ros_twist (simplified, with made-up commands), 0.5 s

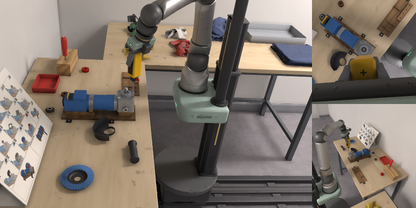R 377 305 278, 23 -26 -94, -74 -67 0, 42. Camera 418 1464 847, -11 -83 -55, -99 7 8

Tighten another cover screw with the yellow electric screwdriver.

twist: {linear: {x: -0.001, y: -0.002, z: 0.031}, angular: {x: 0.00, y: 0.00, z: 0.00}}
gripper: {position: 0.001}
